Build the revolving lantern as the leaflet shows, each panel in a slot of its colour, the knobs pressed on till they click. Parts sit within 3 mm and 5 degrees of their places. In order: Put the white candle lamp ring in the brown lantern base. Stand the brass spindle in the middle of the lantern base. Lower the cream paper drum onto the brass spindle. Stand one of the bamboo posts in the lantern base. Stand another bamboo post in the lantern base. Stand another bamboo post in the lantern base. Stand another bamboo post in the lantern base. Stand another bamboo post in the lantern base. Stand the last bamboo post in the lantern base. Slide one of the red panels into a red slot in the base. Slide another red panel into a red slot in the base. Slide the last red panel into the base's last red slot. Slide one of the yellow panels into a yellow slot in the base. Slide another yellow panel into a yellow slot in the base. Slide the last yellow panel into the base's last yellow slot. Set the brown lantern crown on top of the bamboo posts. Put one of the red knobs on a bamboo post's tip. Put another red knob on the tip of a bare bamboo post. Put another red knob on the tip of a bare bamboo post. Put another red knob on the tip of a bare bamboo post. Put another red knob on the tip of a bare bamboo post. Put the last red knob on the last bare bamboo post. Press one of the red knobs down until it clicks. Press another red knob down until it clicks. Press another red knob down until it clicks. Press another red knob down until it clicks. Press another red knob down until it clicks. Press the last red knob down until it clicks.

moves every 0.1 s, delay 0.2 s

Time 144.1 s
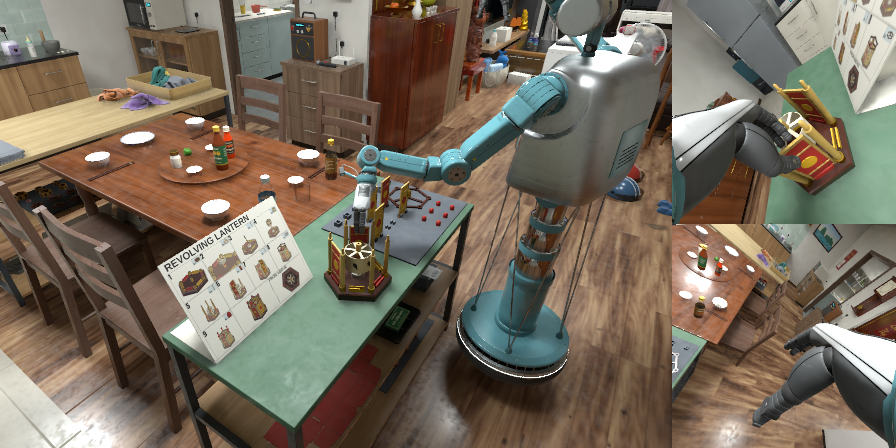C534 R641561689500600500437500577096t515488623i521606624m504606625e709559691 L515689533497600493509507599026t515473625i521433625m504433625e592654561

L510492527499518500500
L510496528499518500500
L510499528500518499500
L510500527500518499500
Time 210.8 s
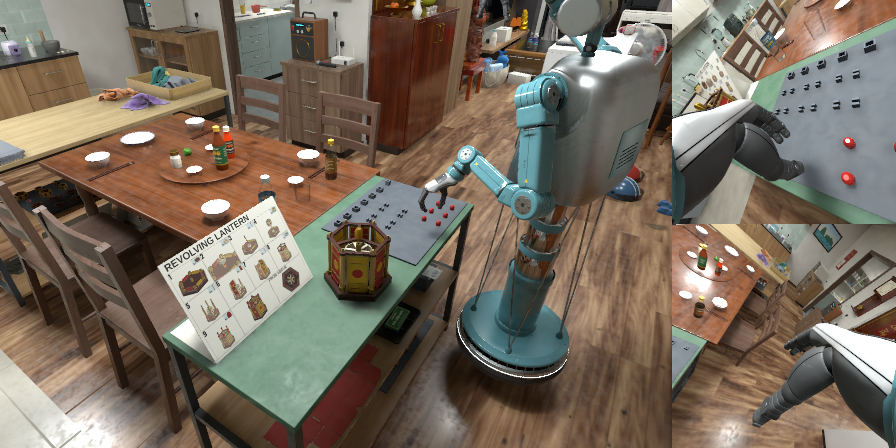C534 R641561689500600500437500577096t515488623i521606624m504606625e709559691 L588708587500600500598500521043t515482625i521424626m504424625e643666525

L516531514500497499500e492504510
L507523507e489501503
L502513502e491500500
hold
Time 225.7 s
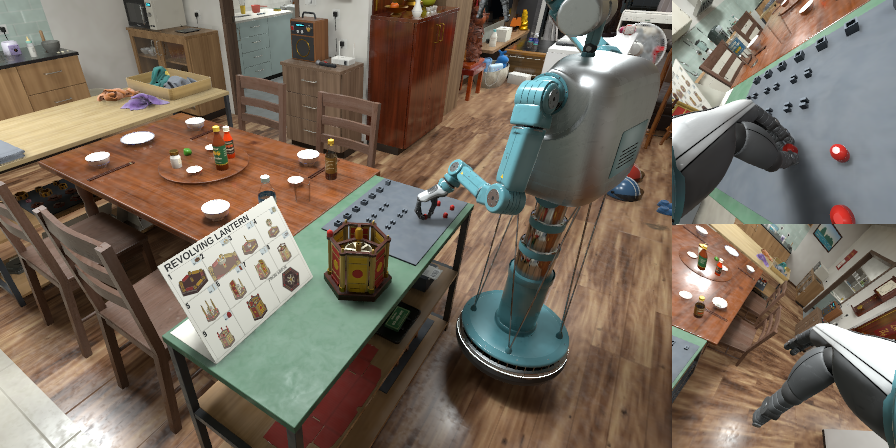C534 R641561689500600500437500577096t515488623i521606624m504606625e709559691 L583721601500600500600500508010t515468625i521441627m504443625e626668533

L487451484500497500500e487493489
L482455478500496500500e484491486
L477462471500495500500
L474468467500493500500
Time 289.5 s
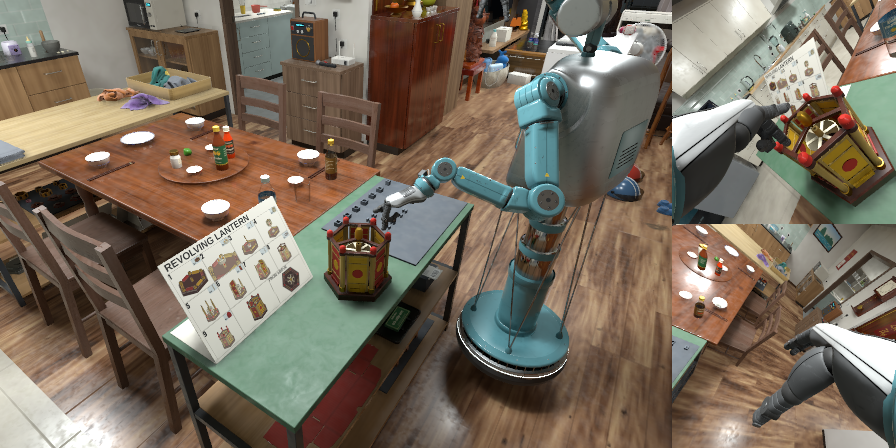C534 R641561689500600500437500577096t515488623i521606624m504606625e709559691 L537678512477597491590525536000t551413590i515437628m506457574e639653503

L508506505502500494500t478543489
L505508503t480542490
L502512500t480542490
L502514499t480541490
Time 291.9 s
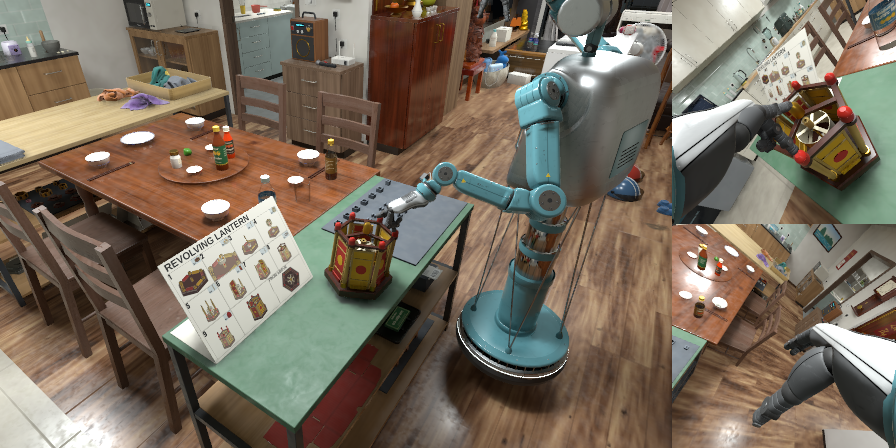C534 R642561689500600500437500577096t515488623i521606624m504606625e709559691 L540684513482598494591519536000t555414590i522461621m506457574e640654504

L501511498t476539490
L500510497t476539491
L499509497t474541489
L499509497t475540489i494506497
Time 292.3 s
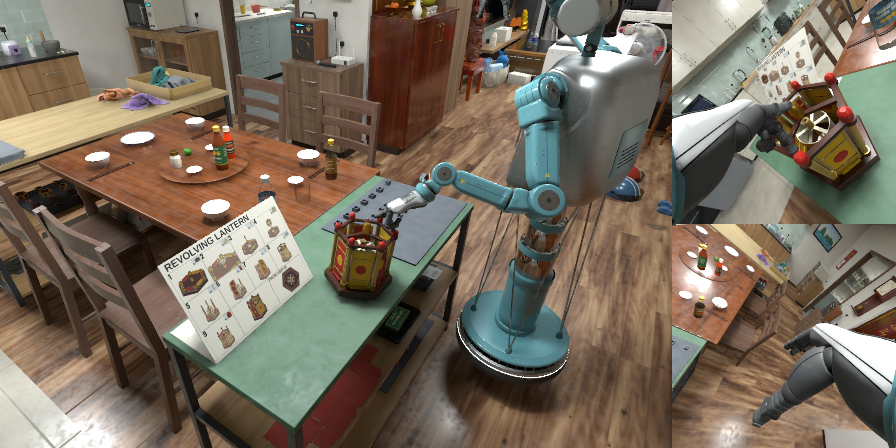C534 R641561689500600500437500577096t515488623i521606624m504606625e709559691 L539684513482598494591519536000t555414590i522460621m506457574e640654504

L499508497t476539491i493507496
L499508497t476539490i492508496
L499508498t476539490i493508496
L500508499t476539490
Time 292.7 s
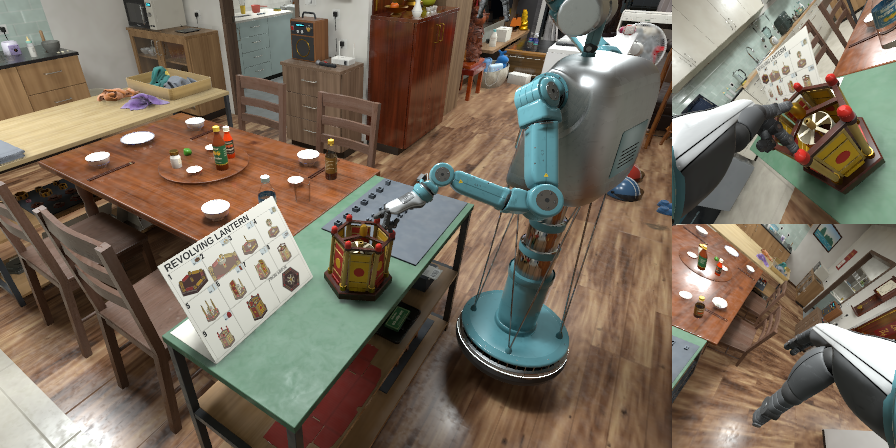C534 R641561689500600500437500577096t515488623i521606624m504606625e709559691 L538684511482598493591519536000t555414590i523458622m506457574e638653504

Lt475540489
Lt476539491i493508495
Lt476539490
Lt475540490
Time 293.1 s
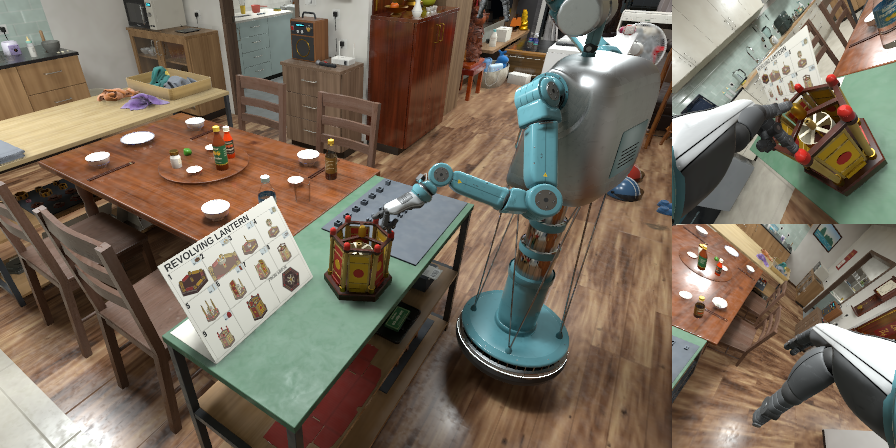C534 R641561689500600500437500577096t515488623i521606624m504606625e709559691 L537684511482598493591519536000t555414590i523459622m506457574e637653503

Lt475540489
Lt476539490
Lt476538491i492508496
L502508499t474540489i494507496
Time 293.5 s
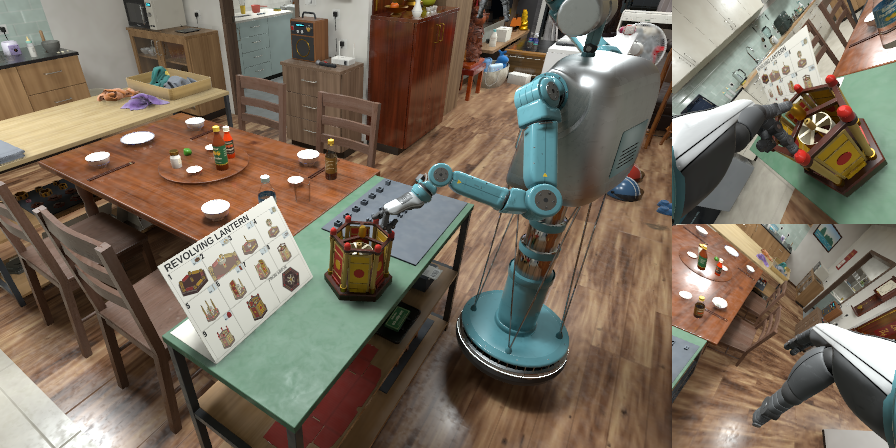C534 R641561689500600500437500577096t515488623i521606624m504606625e709559691 L537684511482598493591519536000t555414590i522460622m506457574e637653503

L501508498t476539490
L500508497t476538491i494506496
L499507496t475540490
L498506496t476538490i497503499
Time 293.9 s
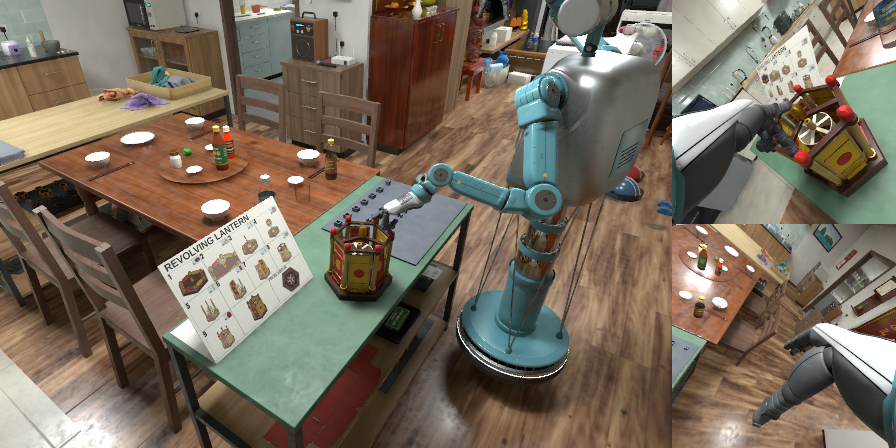C534 R641561689500600500437500577096t515488623i521606624m504606625e709559691 L537684511483598494591519536000t555414590i522460621m506457574e637653503

L498505496t476538491i493506497
L497502498t475540489i494501499
L497499498t476540489
L497498498t477538491e497496496
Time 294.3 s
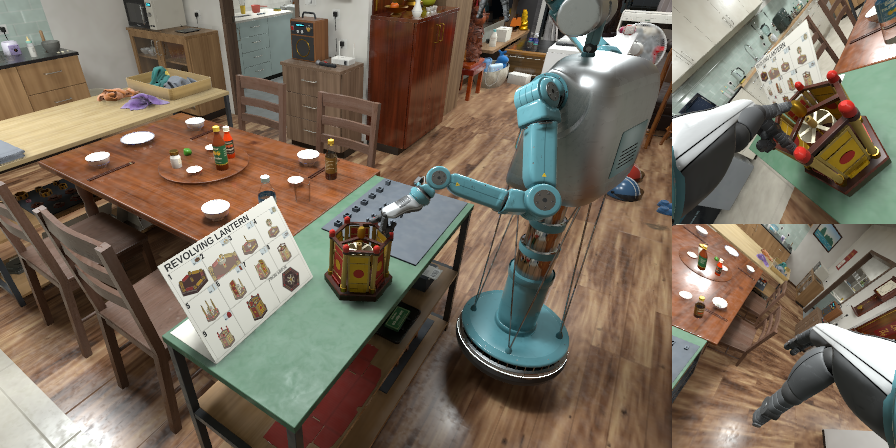C534 R641561689500600500437500577096t515488623i521606624m504606625e709559691 L536686509484598493591518536000t555414590i522457623m506457574e636653503

L498497499t478539490i495501499
L499495500t477541489i494498500
L500493500t478539490i494497500
L500491500t479539490i494498500
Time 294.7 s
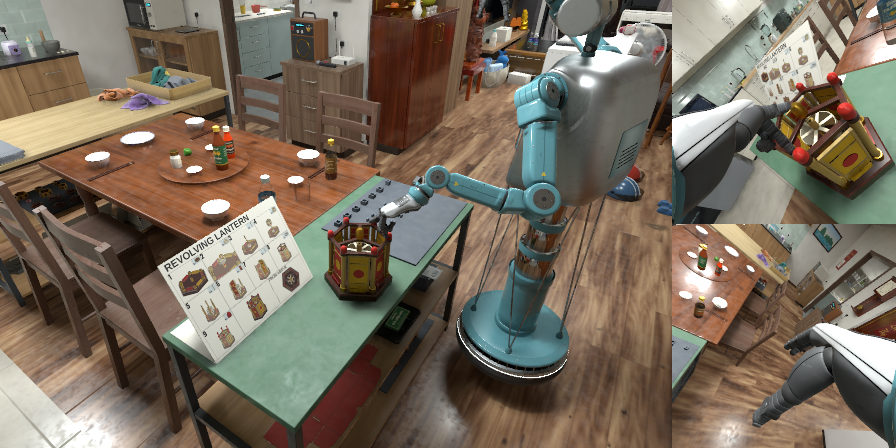C534 R641561689500600500437500577096t515488623i521606624m504606625e709559691 L535684509483598493591518536000t553413590i517450625m506457574e635652502

L500488500t478541489i495499500
L500487499t479540490i495503499
L500492500t479540490i495503499
L500497500t478541489
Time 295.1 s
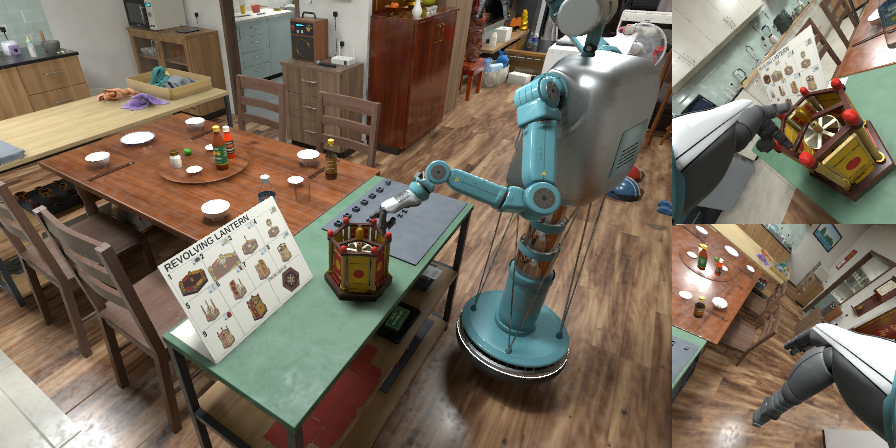C534 R641561689500600500437500577096t515488623i521606624m504606625e709559691 L535679509483598493591518536000t552413590i515443627m506457574e635651501

Lt478542489i495503498
Lt479540490
Lt479540490i496503498
Lt479540490i494503498
Lt477542489
Lt479540490
Lt479540490
Lt478542489
Lt479540490
Lt479540490
Lt477542489
L499499499t478542489
L495494493500499501500t479540490
L490489485499497502500t479540490
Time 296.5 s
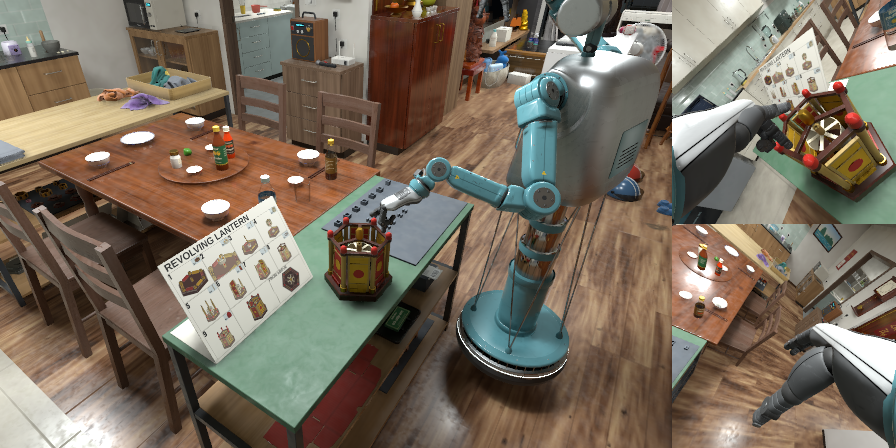C534 R641561689500600500437500577096t515488623i521606624m504606625e709559691 L535679509483598493591518536000t552413590i516444627m506457574e634650501

L484491476499495503500t479540490
L479495470498494504500t479540490
L481498472498495504500t479541489
L486498479498496504500t479540490
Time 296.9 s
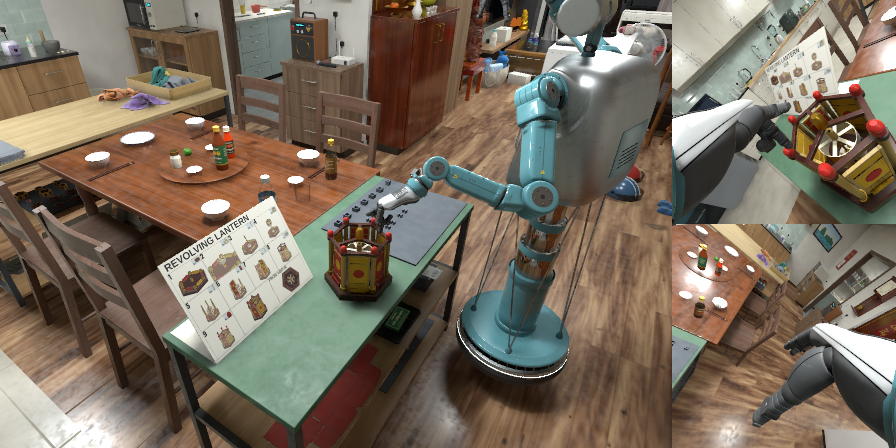C534 R641561689500600500437500577096t515488623i521606624m504606625e709559691 L530675501481598491589521541000t552413590i516444627m506457574e630649500

L492499489t478542489
Lt479540490
Lt479540490
Lt477542489
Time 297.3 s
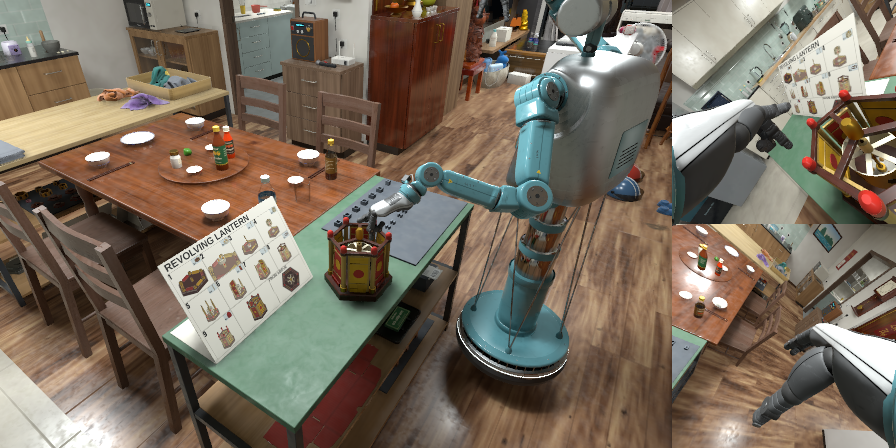C534 R641561689500600500437500577096t515488623i521606624m504606625e709559691 L524675493477597488586526544000t552413590i516444627m506457574e628649500

Lt479541490i496506498
Lt479540499i494498499m500500504
Lt478548517i494479501m499497521
Lt475569529i494464499m498475542
Lt474589534i497459496m497452543
Lt472601537i499470496m498443527
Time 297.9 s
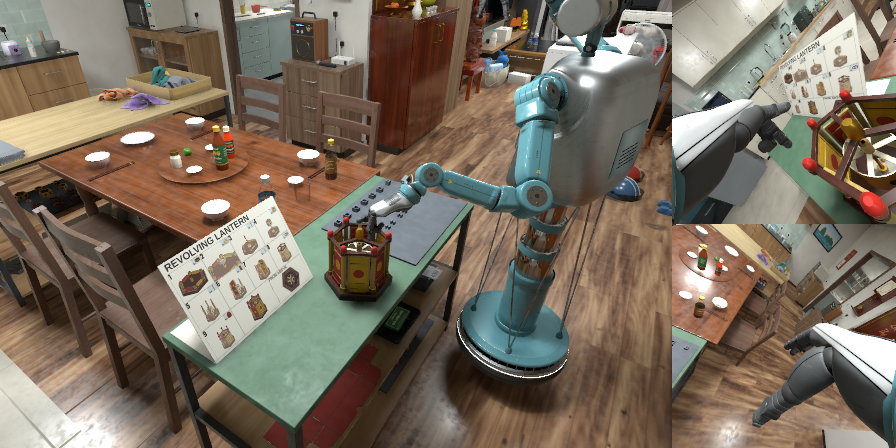C534 R641561689500600500437500577096t515488623i521606624m504606625e709559691 L524675493477597488586526544000t555411587i514433628m506456589e628649500

Lt468604537i501483496m500460509
Lt470604536i500491497m501482500
Lt471602536m502493499
Lt470603535i499498499
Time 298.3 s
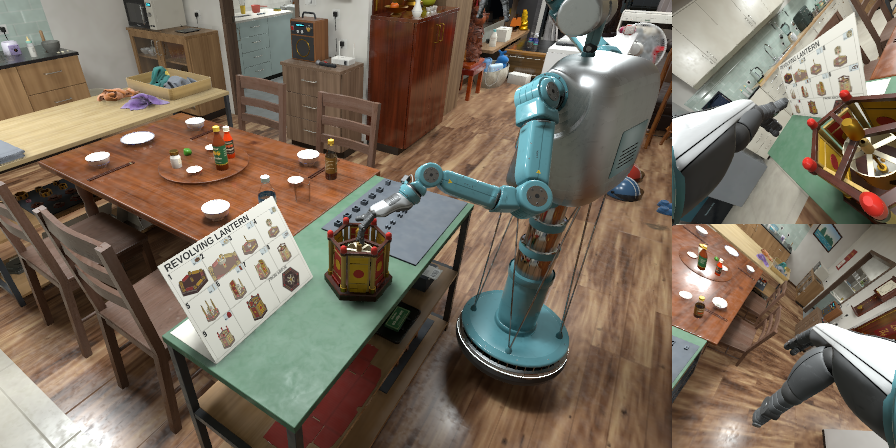C534 R641561689500600500437500577096t515488623i521606624m504606625e709559691 L525675493477597488586526544000t553409585i514397624m502398626e628649500

Lt472603536
Lt474603536
Lt472607535m501499500
Lt470608534i499500500
Lt471606535i500499500
Lt472604535
Lt471604535
Lt473607534
Lt472605535
Lt473606535
Lt473604536
Lt470607535
Lt474604536
Lt475604536
Lt471607535
Lt471609534
Lt471607535i500499500
Lt471607535
Lt473605536
Lt469607535
Lt473605536
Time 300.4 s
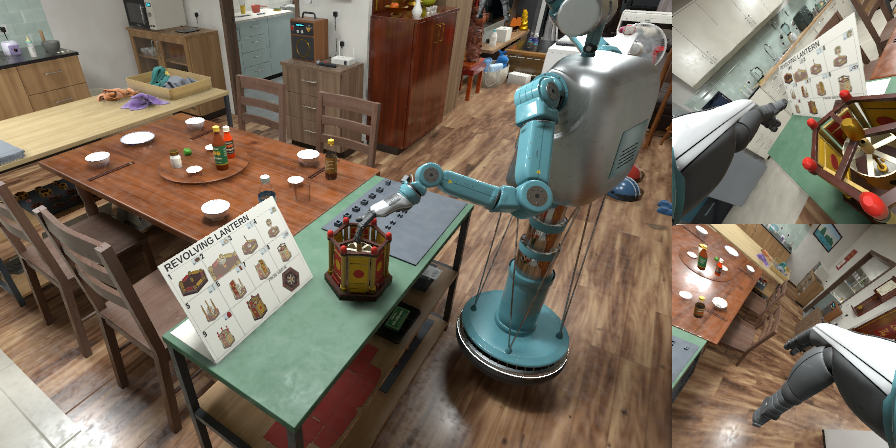C534 R641561689500600500437500577096t515488623i521606624m504606625e709559691 L525675493477597488586526544001t552409586i516392623m503394625e628649500

Lt472609535
Lt470610534
Lt470608535
Lt471606536
Lt477604537i501499500
Lt508578535i502500500
Lt526549523
Lt527521507i502501501
Lt520501488
Lt524509485
Lt524517485i501501500
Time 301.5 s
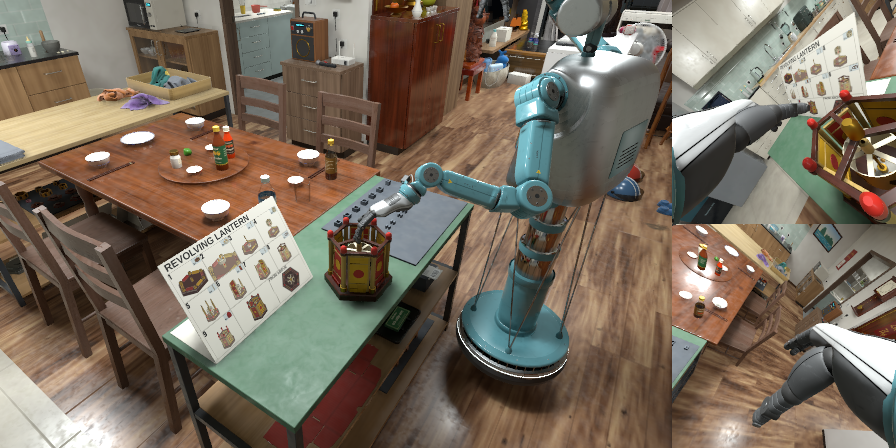C534 R641561689500600500437500577096t515488623i521606624m504606625e709559691 L525675493477597488586526544019t579427593i518393623m504394625e628649500

Lt523523489
Lt519525487i501500500
Lt516525485
Lt513524482
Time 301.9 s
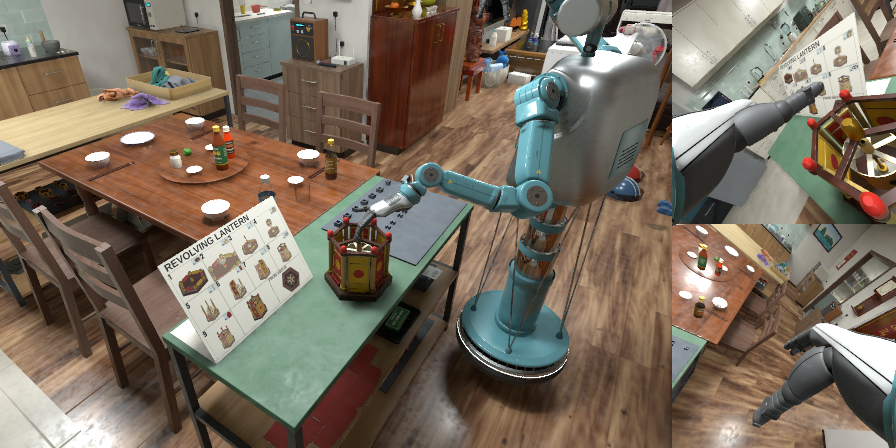C534 R641561689500600500437500577096t515488623i521606624m504606625e709559691 L525675493477597488586526544038t606447575i519394624m504394625e628649500

Lt510521479i501501501
Lt507520480
Lt502521492i502501501m500501500
Lt485528527i501500500m501500500
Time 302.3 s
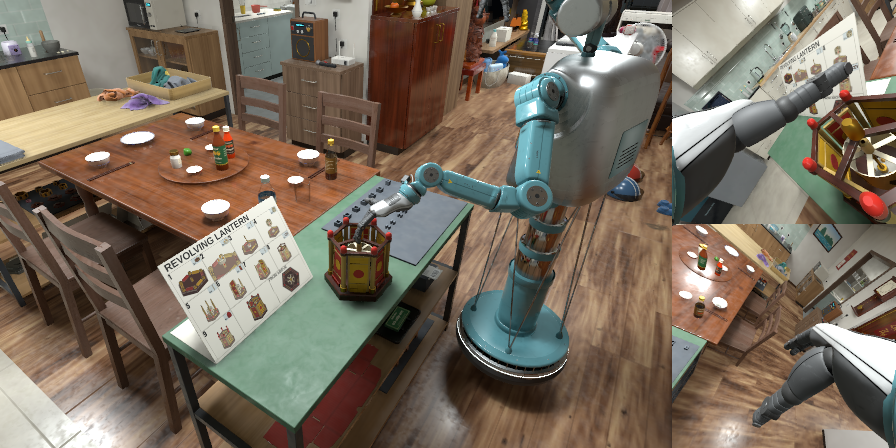C534 R641561689500600500437500577096t515488623i521606624m504606625e709559691 L525675493477597488586526544070t621479550i520394624m504394625e628649500

Lt460530554i501500500
Lt432524561m500499500
Lt415510543
Lt438501521
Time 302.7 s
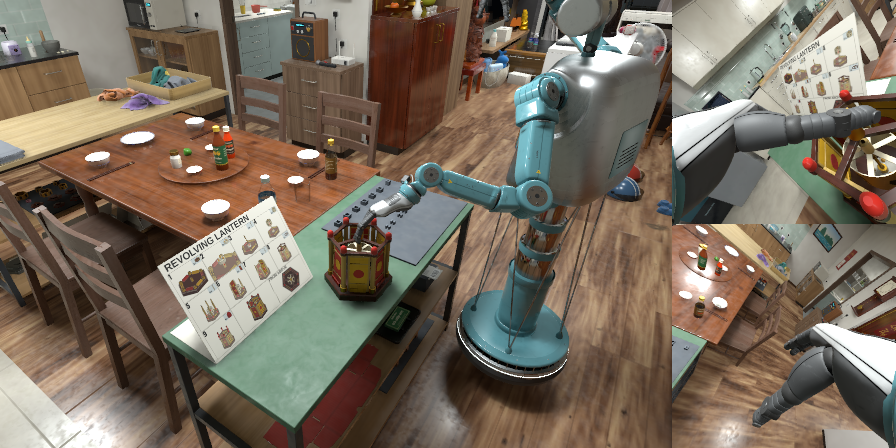C534 R641561689500600500437500577096t515488623i521606624m504606625e709559691 L525675493477597488586526544096t568514611i521396625m504394625e628649500

hold
Lt490499501
Lt492499500
hold
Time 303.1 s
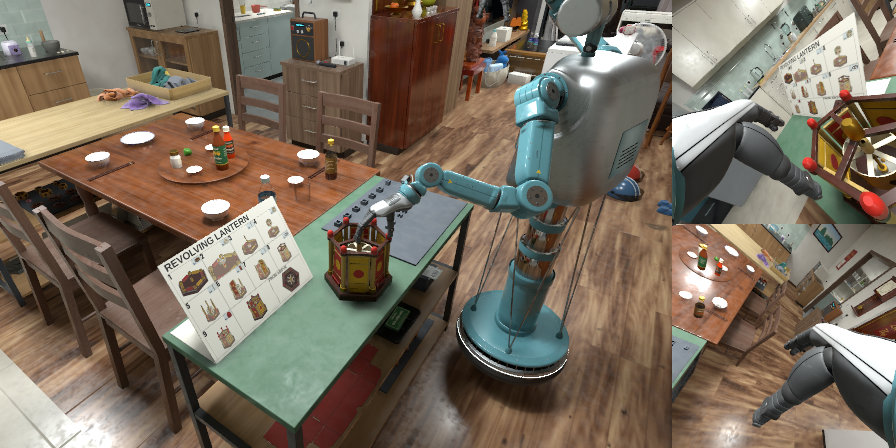C534 R641561689500600500437500577096t515488623i521606624m504606625e709559691 L525675493477597488586526544096t521513623i521396625m504393625e628649500

hold
Lt507495502i501494498m500499500
Lt537473501i502482492m500489498
Lt557442487i503474486m500477495
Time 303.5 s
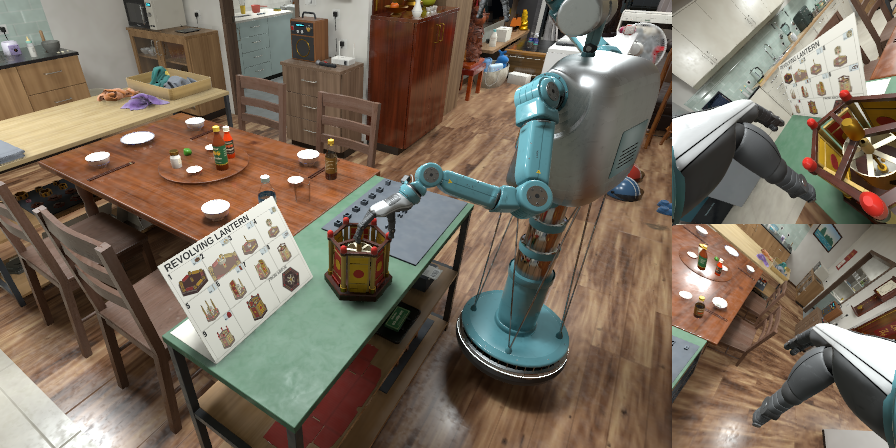C534 R641561689500600500437500577096t515488623i521606624m504606625e709559691 L525675493477597488586526544096t521509624i522393624m504392625e628649500

Lt548418466i504471479m500463484
Lt508414453i504476479m500467480
Lt482438464m500485489
Lt483471481i501492492m500492492
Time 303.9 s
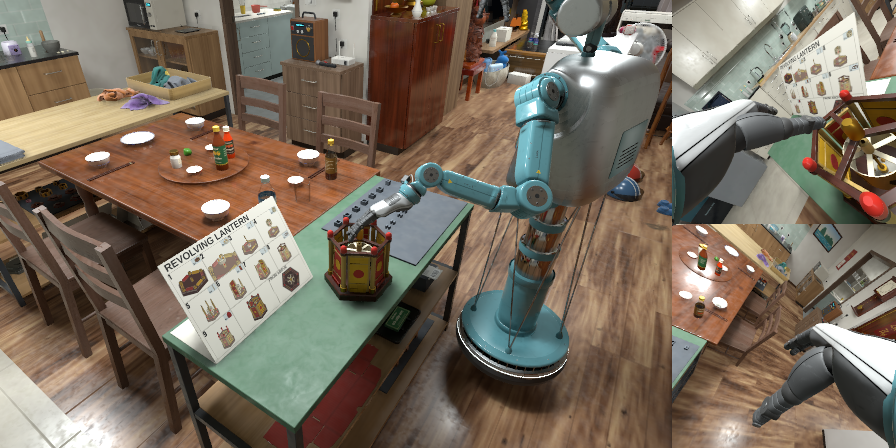C534 R641561689500600500437500577096t515488623i521606624m504606625e709559691 L525675493477597488586526544053t578429594i525365606m504356611e628649500

Lt490492496i498502502m500499499
Lt495507507i492527520m500524515
Lt491522512i491560529m500578515
Lt482536510i494577519m502599478
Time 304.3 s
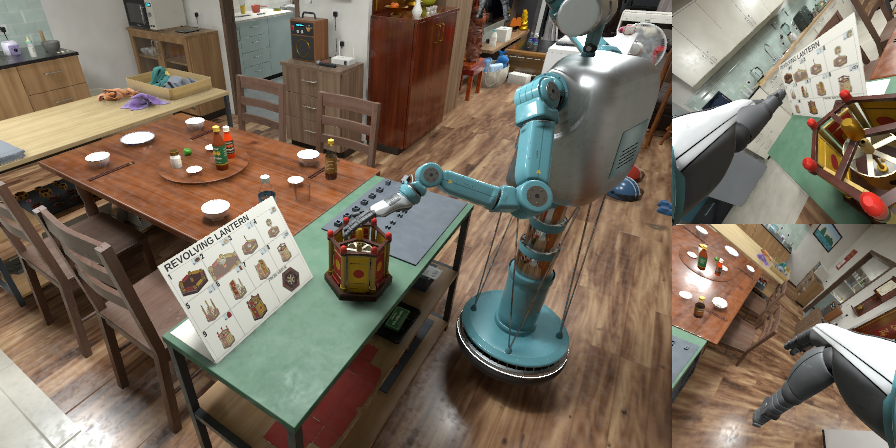C534 R641561689500600500437500577096t515488623i521606624m504606625e709559691 L524675493477597488586526544017t557403581i521375614m504366617e628649500

Lt471544499i498560505m502571454
Lt474535494m502528460
Lt482521495i500512498
Lt491510497i500505499m500502493
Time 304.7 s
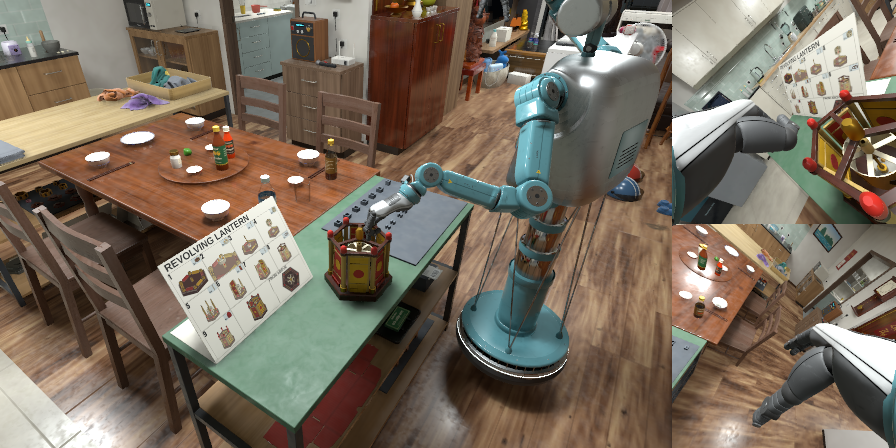C534 R641561689500600500437500577096t515488623i521606624m504606625e709559691 L525675493477597488586526544000t531445585i517444627m506455581e628649500

Lt496505497i500504499
L501504500i501505499
L502509500t499501499
L502511500e504501500
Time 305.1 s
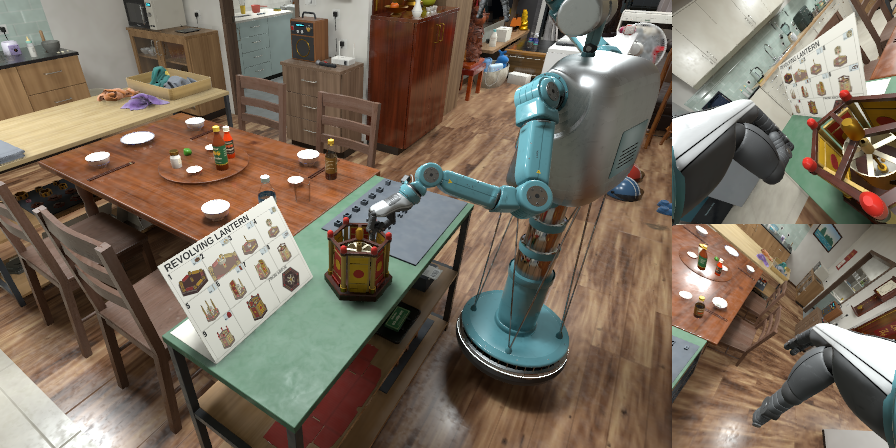C534 R641561689500600500437500577096t515488623i521606624m504606625e709559691 L525675493477597488586526544000t521456580i517450625m506456575e628649500

L502509500
L501506500
hold
hold
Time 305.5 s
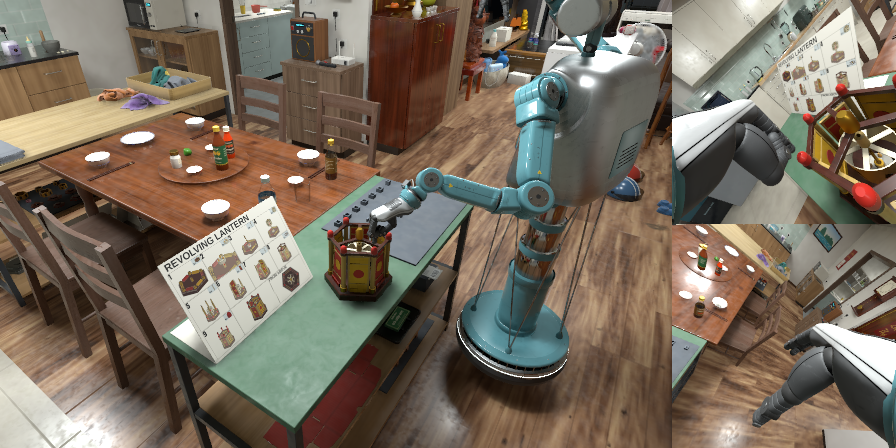C534 R641561689500600500437500577096t515488623i521606624m504606625e709559691 L525679493477597488586526544000t521456580i518453624m506457575e630650501

hold
L500504500
L500509500
L501513499
L501514498
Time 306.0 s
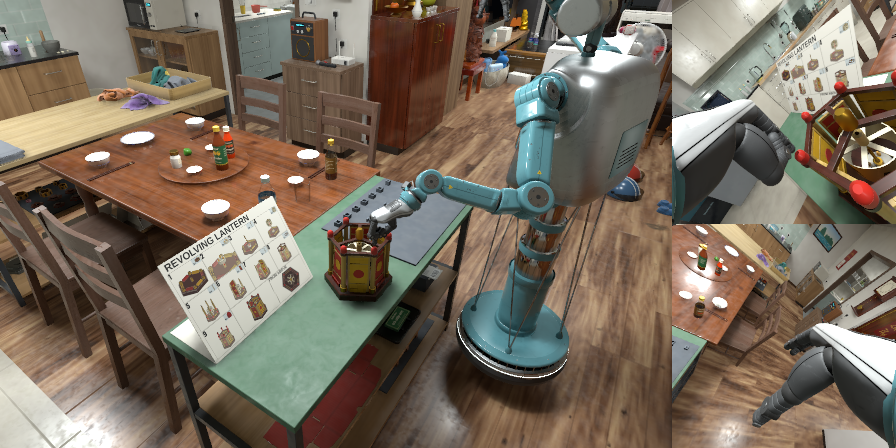C534 R641561689500600500437500577096t515488623i521606624m504606625e709559691 L525682493477597488586526544000t521456580i518453624m506457574e630650501

L502514498
L503517498
L503517498i499498501
hold
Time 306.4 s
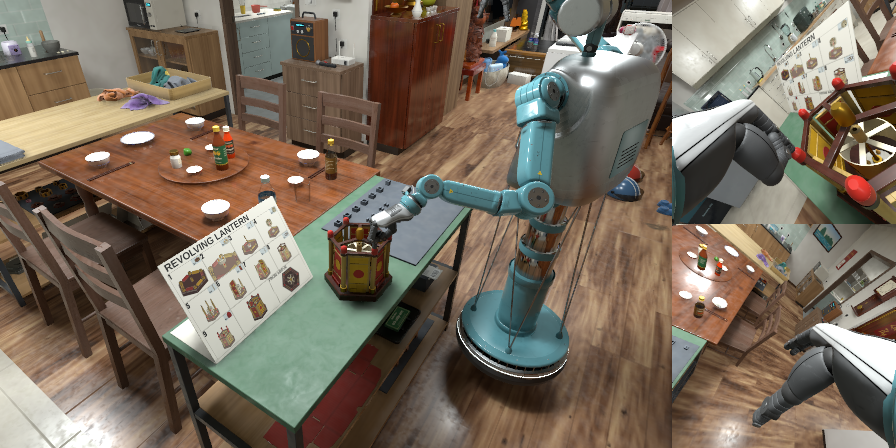C534 R642561689500600500437500577096t515488623i521606624m504606625e709559691 L525683493475596488585528544000t521456580i518453624m506457574e631651502

hold
L502517498
hold
L502515498
L501506499i500501500
L498496500i500502499
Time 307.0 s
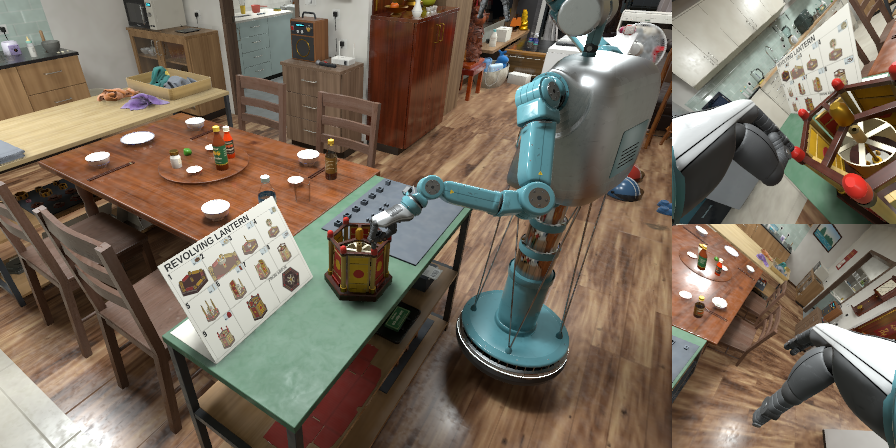C534 R642562689500600500437500577096t515488623i521606624m504606625e709559691 L525683493474596488585529544000t521456580i517451625m506457574e631652502

L493488500
L488483501501501499500
L476487502500502500500
L463495503500504500500
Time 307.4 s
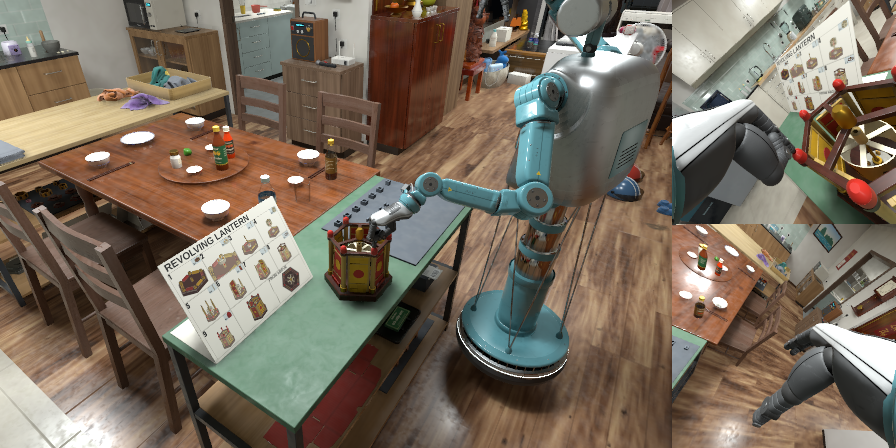C534 R641561689500600500437500577096t515488623i521606624m504606625e709559691 L524680493477597488586526544000t521456580i518454624m506457574e627650501

L457501503500504500500i500498501
L460503503500504500500e465486504
L473507502
L488511501
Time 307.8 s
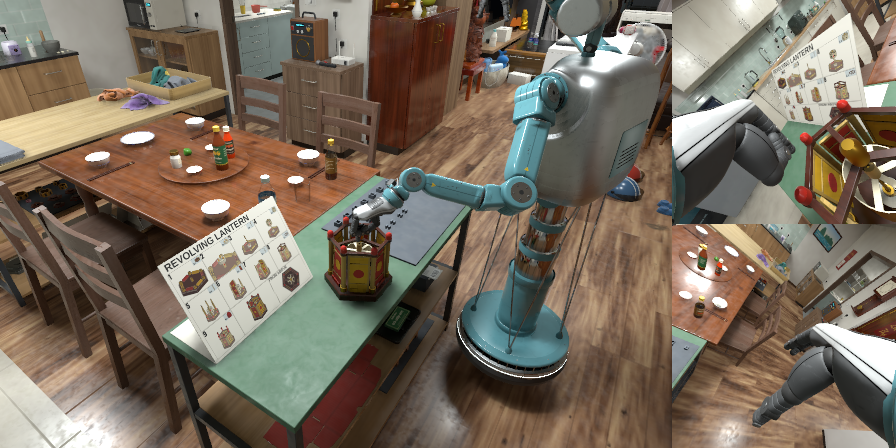C534 R641561689500600500437500577096t515488623i521606624m504606625e709559691 L509678494477597490588525540000t521456580i518454624m506457574e612645502

L497515500
L500515499
L502515498
L504518498i499499500
